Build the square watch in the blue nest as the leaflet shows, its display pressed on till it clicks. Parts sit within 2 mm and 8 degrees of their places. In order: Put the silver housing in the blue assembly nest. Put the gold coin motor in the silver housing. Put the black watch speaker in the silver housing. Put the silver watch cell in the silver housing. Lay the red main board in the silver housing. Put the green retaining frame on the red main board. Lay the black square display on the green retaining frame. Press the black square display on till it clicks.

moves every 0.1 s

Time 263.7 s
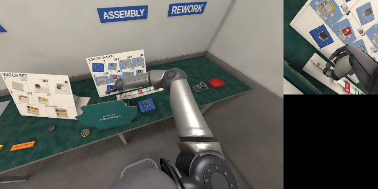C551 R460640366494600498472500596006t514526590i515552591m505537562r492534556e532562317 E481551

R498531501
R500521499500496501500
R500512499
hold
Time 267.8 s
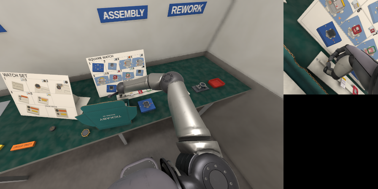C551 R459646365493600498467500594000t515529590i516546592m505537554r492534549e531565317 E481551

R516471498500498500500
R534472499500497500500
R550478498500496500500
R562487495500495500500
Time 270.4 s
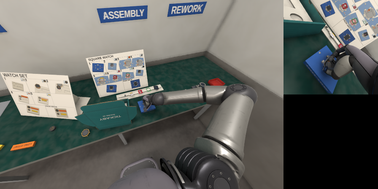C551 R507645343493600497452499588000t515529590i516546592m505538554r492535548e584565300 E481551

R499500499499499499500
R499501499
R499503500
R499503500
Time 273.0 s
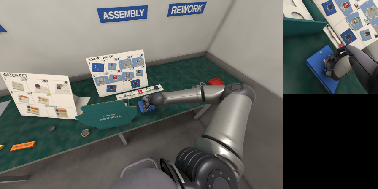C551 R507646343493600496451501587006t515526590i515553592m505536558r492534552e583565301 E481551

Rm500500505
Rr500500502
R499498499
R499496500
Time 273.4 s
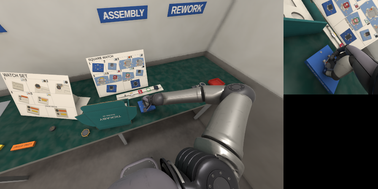C551 R507646342493600496451501587007t515526590i515553592m505536562r492534555e583565301 E481551

R500494502501501500500
R502491505501502499500
R504490509501505498500
R506490513502508497500
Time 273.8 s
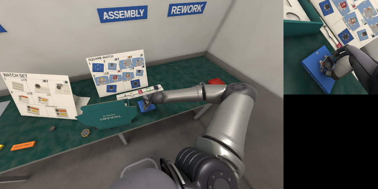C551 R508644344494600497453500588007t515526590i515553592m505537562r492534555e583564301 E481551

R506492515502509497500
R506494515502510496500
R506496513502509496500
R505497511501507497500
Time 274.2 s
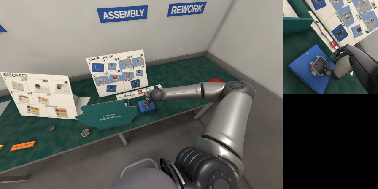C551 R511642350498600499464500593007t515526590i515553592m505537562r492534555e582563302 E481551

R504498509501505498500
R503498506
hold
R500499501500501499500
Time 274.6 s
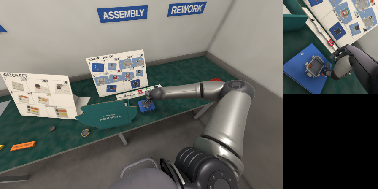C551 R512642352499600500467500594007t515526590i515553592m505537562r492534555e581562302 E481551

hold
hold
hold
R498494499t499496500i499503500
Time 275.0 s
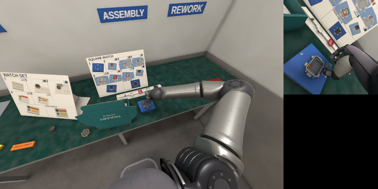C551 R512642352500600500467500595007t515526590i515553592m505537562r492534555e581562303 E481551

R495488499
R484484500500500501500
R471483501
R455487504500500502500i500501500
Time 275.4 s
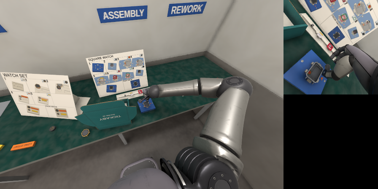C551 R506637352499600500467500595012t514522590i514556592m505537562r492534555e578560304 E481551

R443492506499500502500
R436496513499500503500
R434499519499500503500
R437501528499500504500
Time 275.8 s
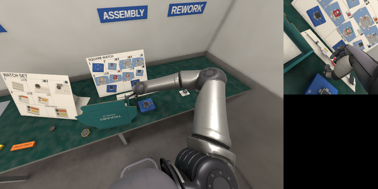C551 R486636357497600498467500595012t514522590i514557592m505537562r492534555e561557312 E481551

R442505534e445513517
R453514532500500503500
R465523526500500503500
R479527516
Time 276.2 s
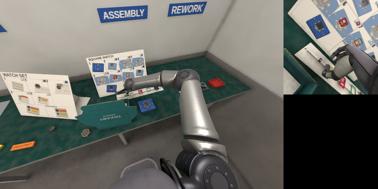C551 R470641367493600497467501595012t514522590i514557592m505537562r492534555e544562317 E481551

R490526508
R497519503
R499512500
R500505500
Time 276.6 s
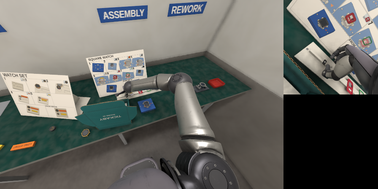C551 R469647368493600497467500595012t514522590i514557592m505537562r492534555e540567318 E481551

hold
hold
hold
R498501499
R497503498
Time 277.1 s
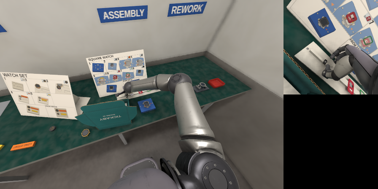C551 R469648369493600497467500595012t514522590i514557592m505537562r492534555e539568318 E481551

R497505498500499500500
R497506498
R498505499
hold
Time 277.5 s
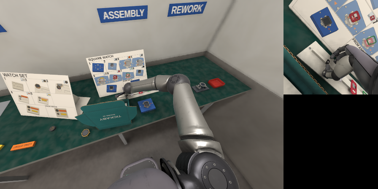C551 R468650368492600497467500594012t514522590i514557592m505537562r492534555e538569318 E481551

hold
R500500499
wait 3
Rt501504501i501495500
hold
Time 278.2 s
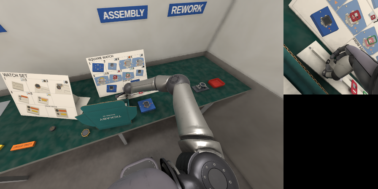C551 R468650368492600497467500594010t514523591i515555592m505537562r492534555e538569318 E481551

Rt501504500i501495500
Rt500503500i500495500
Ri500495500
Ri500495500
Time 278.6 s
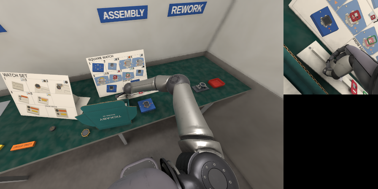C551 R468650368492600497467500594004t515526591i515550592m505537562r492534555e538569318 E481551

Rt500498499i500499499
R499500499t500501498i501497498m500500499
Rt501503497i501497497m500500497r500500497
R499498499i501496498
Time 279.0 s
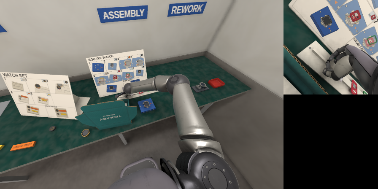C551 R468650368492600497467500594005t515526590i516549591m505537560r492534554e538569318 E481551

R499495499t500504499m500500497
R500491499m500500497r500500498
R500488499r500500498
R500489499m500500497r500500498
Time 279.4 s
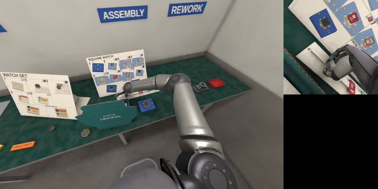C551 R468648368493600497467500594005t515525591i516549591m505537557r492534551e539568318 E481551

R499491499
Rm500500498r500501498
hold
hold
hold
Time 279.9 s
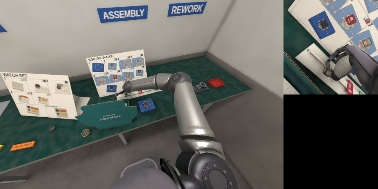C551 R468646368492600497467500594005t514525591i516549591m505537555r492535549e539567318 E481551

R500494498
R503489498
R513483498
R524482499
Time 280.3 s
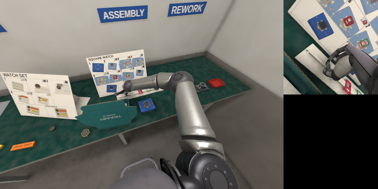C551 R469644368492600497467500594005t514525591i516549591m505537555r492535549e541565318 E481551

R540485498500501500500e539490494
R552490495e550493490
R559495488500502500500
R560498478
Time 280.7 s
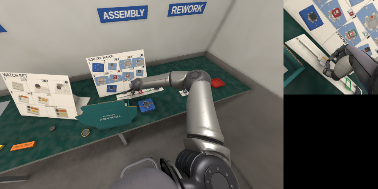C551 R484640367492600498468500595005t514525591i516549591m505537555r492535549e555562315 E481551

R553499466
R545500456500501500500
R535502453
R528505456
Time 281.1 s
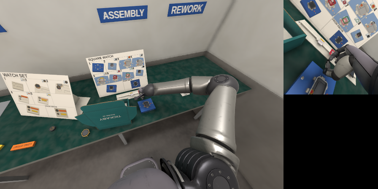C551 R501640355492600498469499595005t514525591i516549591m505537555r492535549e574562307 E481551

R519509467499501499500
R511512478
R505511488
R502509494
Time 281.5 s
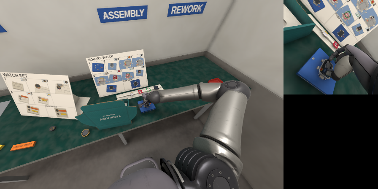C551 R506643347493600498470500595005t514525591i516549591m505537555r492535549e580564303 E481551

hold
hold
hold
hold
R499501500
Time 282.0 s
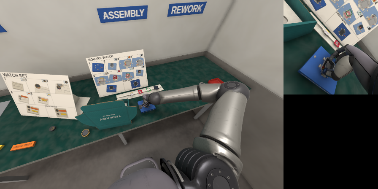C551 R507645346493600497470500595005t514525591i516549591m505537555r492535549e580565303 E481551

R499502501500500501500
R499504501t501504498i500496499m500501499r500501499
R499504500
hold
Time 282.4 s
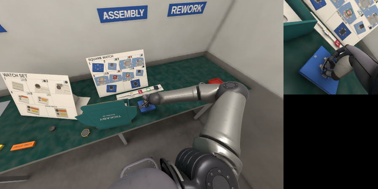C551 R507646346492600497470500595005t515525591i515549592m505538554r492536548e580565304 E481551

hold
hold
Rt500503498i500497498
Rt500501499i500499499
Rt500499500i500501500
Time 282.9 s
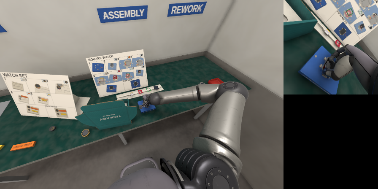C551 R507646346492600497470500595005t515526590i515549592m505538554r492536548e580566304 E481551

Rt500497500i500502500
Rt500496500i500504500
Rt499495501i499508500m500499503r500499503
Rt499498500m500500505r500499504
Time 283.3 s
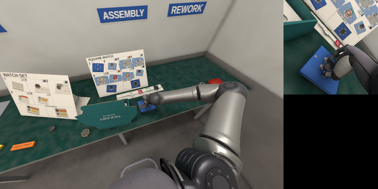C551 R507646346492600497470500595011t515522590i515553592m505537554r492536548e580566304 E481551

Rm500499506r500499505
Rt500501500m500500505r500499504
Ri500500499r500499504
R499499500m500500502
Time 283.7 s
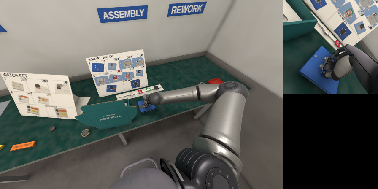C551 R507646346492600497470500595013t514521591i514557592m505537561r492534554e580566304 E481551

R499498500
R500496500
R502492502501499499500m500500501
R504490504501499498500
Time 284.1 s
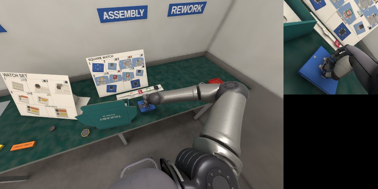C551 R507645347492600498469500595012t514522591i514557591m505537562r492534555e580565303 E481551

R508489508501499496500
R510490511501498494500
R510493511502498494500
R508495509
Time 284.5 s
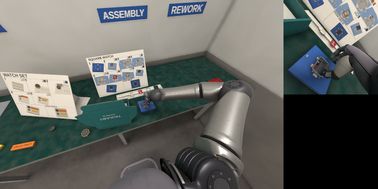C551 R510642350497600499468500595012t514522591i514557591m505537562r492534555e581563303 E481551

R506497506501499497500
R504498504
hold
hold
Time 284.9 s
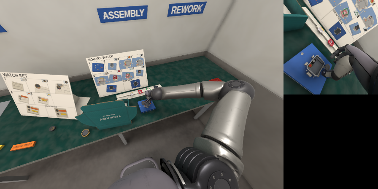C551 R512642352500600500467500594012t514522591i514557591m505537562r492534555e581562302 E481551

hold
R495498501t499496500i499505500
R490497504t499492500i499507500
R482496510
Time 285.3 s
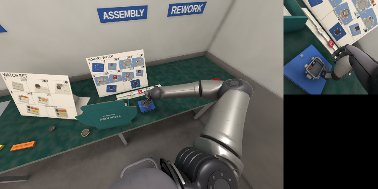C551 R510641353500600500467500594020t514517591i514562591m505537563r492534555e580562303 E481551

R474497516500500501500t500496500
R464497523499501502500t500499500
R457499529499501503500i500501500e460501523
R451499532499500504500
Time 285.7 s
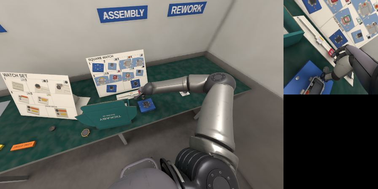C551 R499641361498600499467501595023t514515591i513564591m505537563r492534555e569560309 E481551

R451502532499500504500
R454505529499500504500
R461508525500500503500
R472512518
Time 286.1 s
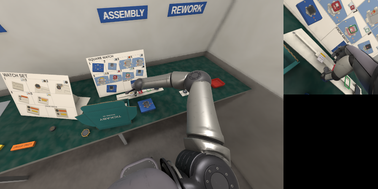C551 R484643370494600497467501595023t514515591i513564591m505537563r492534555e554563316 E481551

R482514511
R491512505
R496508501500500501500
hold
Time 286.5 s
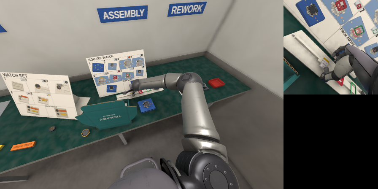C551 R481647372493600497467500594023t514515591i513564591m505537563r492534555e548566317 E481551

hold
hold
hold
R499501498501499500500
R499503497501498500500
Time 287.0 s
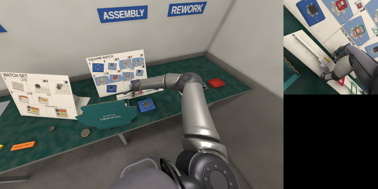C551 R481647372493600497467500594023t514515591i513564591m505537563r492534555e548567317 E481551

R499506497501496500500
R498507497500495500500
R499506498500496500500
R499504499500497500500
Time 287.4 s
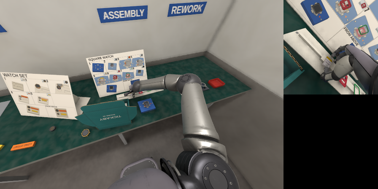C551 R480650372493600497462500593023t514515591i513564591m505537563r492534555e548568317 E481551

hold
hold
hold
Rt500504499i500496500
Rt500505500
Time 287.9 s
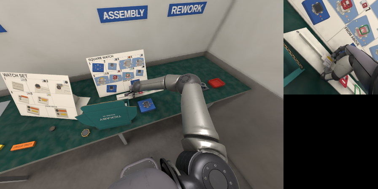C551 R480650372493600497461500592021t514516590i514563591m505537563r492534555e548568317 E481551

Ri500495500
Ri500495500
Rt500502500i500495500
Ri501495501
